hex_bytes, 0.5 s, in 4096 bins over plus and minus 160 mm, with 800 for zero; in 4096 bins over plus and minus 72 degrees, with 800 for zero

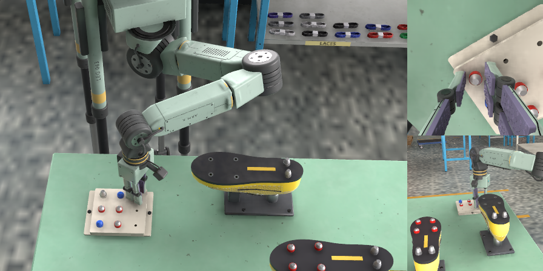R -119 1425 1035, 0 100 0, -50 0 -86, 24. Base. Camera 1460, 3 76 65, 100 -4 0

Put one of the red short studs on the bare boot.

800800800800800800EEA800800800
